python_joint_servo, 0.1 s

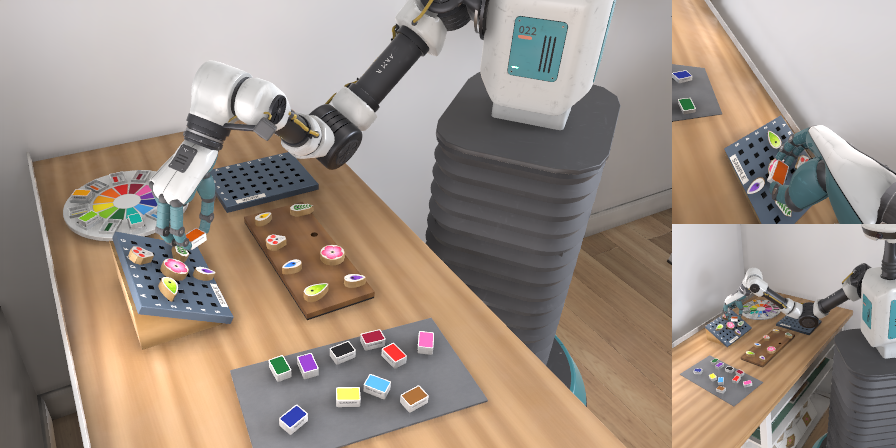R joints 40 26 96 20 -94 12, 582 -395 120, 0 0 -100, 98 -20 0, 28, tips 15 25 125, 24 68 125, 6 68 125, -10 43 56, -22 41 51. Torso joints 274. Base. Camera 1201 128 703, -74 -34 -58, -42 91 1
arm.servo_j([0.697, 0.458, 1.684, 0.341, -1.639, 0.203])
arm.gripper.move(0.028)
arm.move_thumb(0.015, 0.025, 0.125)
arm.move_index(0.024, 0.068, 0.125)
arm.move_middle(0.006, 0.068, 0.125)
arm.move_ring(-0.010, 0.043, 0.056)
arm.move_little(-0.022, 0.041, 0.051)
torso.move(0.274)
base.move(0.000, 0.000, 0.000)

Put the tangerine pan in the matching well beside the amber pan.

arm.servo_j([0.646, 0.574, 1.697, 0.357, -1.632, 0.352])
arm.gripper.move(0.014)
arm.move_thumb(0.015, 0.029, 0.124)
arm.move_index(0.024, 0.067, 0.124)
arm.move_middle(0.006, 0.066, 0.124)
arm.move_ring(-0.010, 0.042, 0.059)
arm.move_little(-0.021, 0.040, 0.053)
